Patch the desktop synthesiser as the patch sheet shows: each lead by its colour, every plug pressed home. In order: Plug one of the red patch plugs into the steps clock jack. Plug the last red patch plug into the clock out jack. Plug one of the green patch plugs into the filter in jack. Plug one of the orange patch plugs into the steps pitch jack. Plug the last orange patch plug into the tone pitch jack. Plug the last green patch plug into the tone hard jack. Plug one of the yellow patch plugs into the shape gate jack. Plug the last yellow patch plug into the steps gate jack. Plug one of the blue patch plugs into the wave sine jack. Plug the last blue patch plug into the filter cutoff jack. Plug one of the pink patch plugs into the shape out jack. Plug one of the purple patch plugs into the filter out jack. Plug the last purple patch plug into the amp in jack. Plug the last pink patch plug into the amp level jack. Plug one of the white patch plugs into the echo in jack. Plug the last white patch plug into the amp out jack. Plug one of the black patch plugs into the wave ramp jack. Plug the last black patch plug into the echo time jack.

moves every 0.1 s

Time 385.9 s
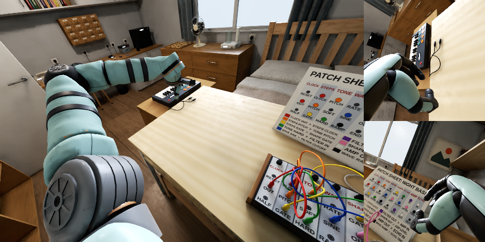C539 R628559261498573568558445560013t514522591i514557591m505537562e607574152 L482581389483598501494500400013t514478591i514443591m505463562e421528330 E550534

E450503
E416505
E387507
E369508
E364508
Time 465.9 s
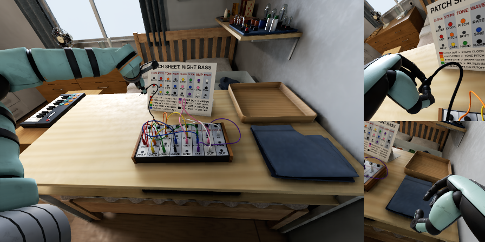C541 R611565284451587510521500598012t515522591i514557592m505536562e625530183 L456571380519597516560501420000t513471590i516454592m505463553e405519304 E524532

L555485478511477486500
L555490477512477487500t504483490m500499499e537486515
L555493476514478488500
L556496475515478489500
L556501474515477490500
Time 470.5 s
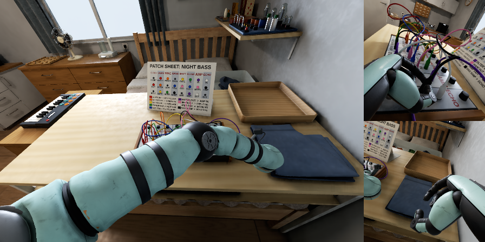C541 R611565284451587510521500598012t515522591i514557592m505536562e624530183 L532615352486541590599505513001t516472590i516454592m505462552e504560300 E524532

L497500500e498505501
Le499505500
L499499498
L500499496
L499499496
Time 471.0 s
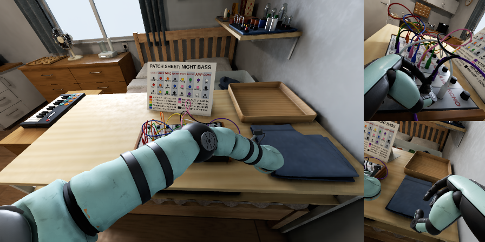C541 R611565284451587510521500598012t515522591i514557592m505536562e625530183 L532616351486541590599505513001t516472590i516454592m505462552e504561300 E524532

L499499496
hold
hold
hold
hold
L500499498
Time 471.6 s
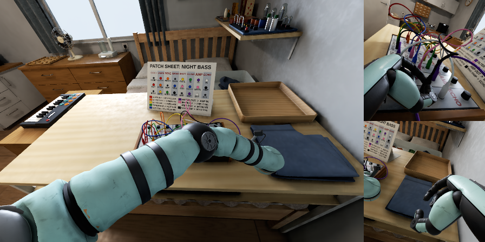C541 R611565284451587510521500598012t515522591i514557592m505536562e625530183 L532616351486541590599505513001t516472590i516454592m505462552e504561300 E524532

L500500498
L500501498
L500501498t501481489i504519486
L500502498
hold
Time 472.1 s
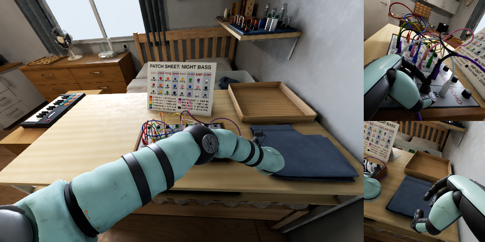C541 R611565284451587511521500598012t515522591i514557592m505536562e625530183 L533617351486540590599505513001t515472590i516454592m505462552e505562299 E524532

L499501499
L499501499
hold
hold
L499499500500500500500
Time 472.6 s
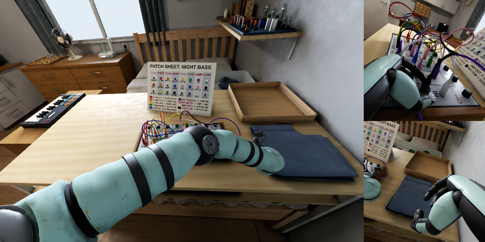C541 R611565284451586511521500598012t515522591i514557592m505536562e625530183 L533617351486540590599505513001t515471590i516454592m505462552e505562299 E524532

hold
hold
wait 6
Lt502484491i504517488m500500501
Lt500493497i501506495m500501504
Lt499503500i499494499m500501506
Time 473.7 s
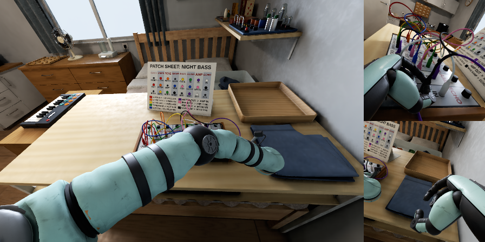C541 R611564284451587511521500598012t515522591i514557592m505536562e625530183 L533617351486540590599505513001t515471590i515453592m505462554e505562299 E524532

Lt499506501i499490499m500501509
Lt499507502i499490500
L498498499t500505501
Lt500502500i500498500
Li500501500
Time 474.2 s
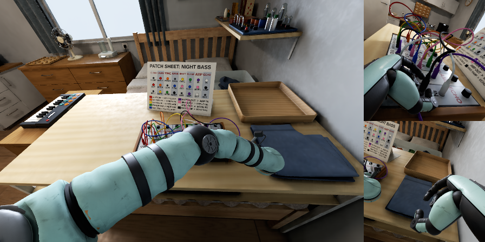C541 R611564284451587510521500598012t515522591i514557592m505536562e624530183 L533617350486540590599505513013t514478591i514442591m505463562e504562299 E524532

hold
hold
L499498499497500498500
L499498497494500496500
L499498497493500496500
L499497498494500496500e498493504
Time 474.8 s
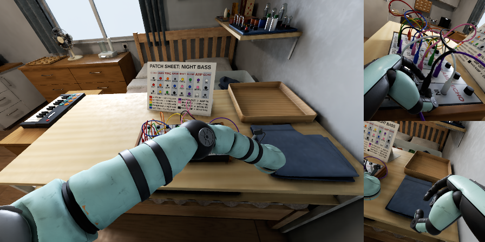C541 R611564284451586510521500598012t515522591i514557592m505536562e624530183 L533617350488547587599502513012t514478590i514444591m505463562e503559301 E524532

hold
L498498498499500499500
hold
hold
hold
L498498501
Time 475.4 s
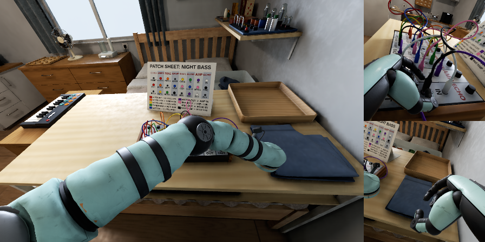C541 R611565284451586510521500598012t515522591i514557592m505536562e624530183 L533617349489550586599500513012t514478590i514444591m505463562e502557302 E524532

L498498501500499500500
Le504500496
L498498500
L498498500
hold
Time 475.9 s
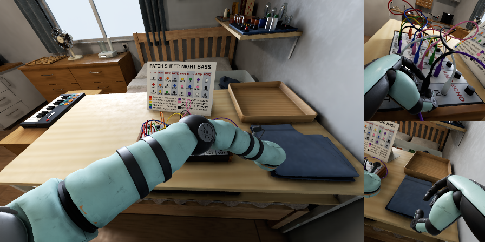C541 R611564284451586510521500598012t515522591i514557592m505536562e624530183 L533616350488550586599500514012t514478590i514444591m505463562e503556302 E524532

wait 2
Lt500497500i500503500
Lt500495500i500505500
hold
Li501505500
Li501505500
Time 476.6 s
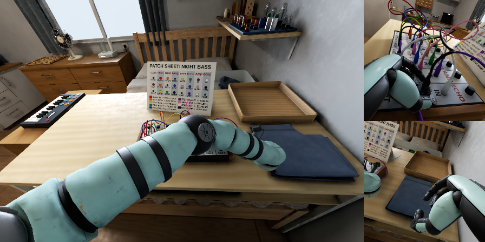C541 R611564284451586510521500598012t515522591i514557592m505536562e624530183 L533616350488550586599500514005t514473591i515448592m505463562e503556302 E524532

Lt500499500i500505500
Lt500498500i500501500
Lt501495497i501507496m500500499
Lt502486492i503514491m500500497
Lt503481488i504519487
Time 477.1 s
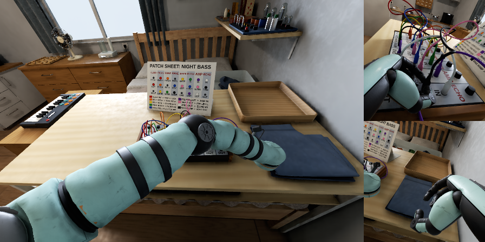C541 R611564284451586510521500598012t515522591i514557592m505536562e624530183 L533616350488550586599500514002t514472590i515452591m506463561e503556302 E524532

Lm500500497
Lm500500497
Lt503481489i504519487
Lt503481488i504519486m500500497
hold
hold
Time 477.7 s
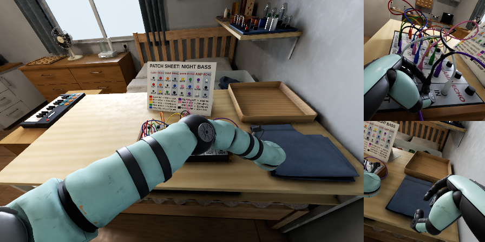C541 R611564284451586510521500598012t515522591i514557592m505536562e625530183 L533616350488550586599500514001t514472591i516452592m506463556e503556302 E524532

L499500500t503480488i504520486m500500498
L498501501
L498502500
L499503500m500499498
L499504500
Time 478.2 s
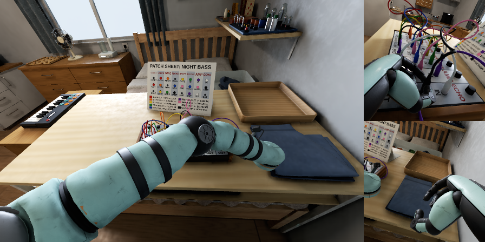C541 R611564284451586511521500598012t515522591i514557592m505536562e625530183 L533617350488550586599500514001t515471590i516453593m506463554e503557302 E524532

L498504500
L498504499
L499505500
L499504500
hold
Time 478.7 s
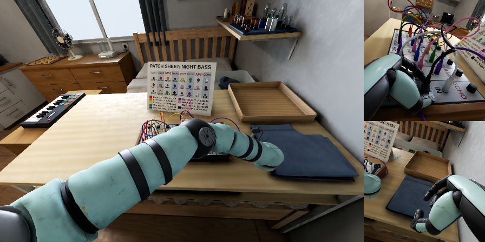C541 R611564284451586511521500598012t515522591i514557592m505536562e625530183 L533618350488550586599500514001t515471590i516453592m506462553e503559302 E524532

hold
Lt501483490i503518487m500500501
L499499500t500492496i501508494m500501504
L499497500t499503500i499495498m500501507
L499493499t499507502i499491499m500500506
L498487498t499509502i499490499m500502504
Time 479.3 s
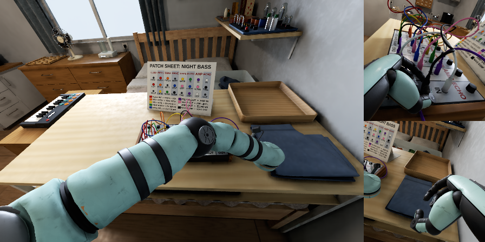C541 R611564284451587510521500598012t515522591i514557592m505536562e624530183 L533617350488550586599500514005t514473590i515448591m506463559e503557301 E524532

L498482496t500506500i499493500m500500504
L499479492t500502499i500498500
L499477490
L500476488e504476494
L500474485
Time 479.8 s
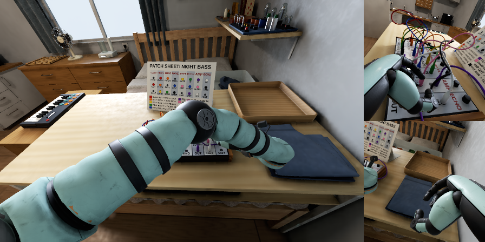C541 R611564284451586510521500598012t515522591i514557592m505536562e625530183 L533607346489550586599500513013t514478590i515443591m506463562e503546302 E524532

L496461481
L490449478499500500500
L479446480495504500500
L466450485491508500500
L454457492488510500500e448446512
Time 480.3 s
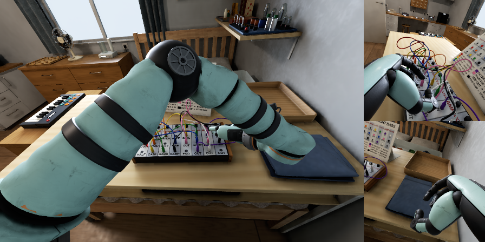C541 R611565284451586511521500598012t515522591i514557592m505536562e624530183 L525582336496556583600500505013t514478590i515443591m506463562e492518303 E524532

L446464497486512501500e435454514
L441470501484514502500
L439475505483515503500
L438481507482516504500
L437486509482517505500
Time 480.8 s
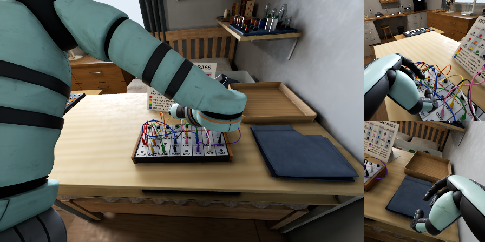C541 R611565284451586511521500598012t515522591i514557592m505536562e625530183 L495568335515578561597500477013t514478590i515443591m506463562e449499307 E524532

L437490511482518507500e410506489
L437493513481519509500
L437497515482519510500
L439499516483519511500e435532478
L440500517484519513500e444539480
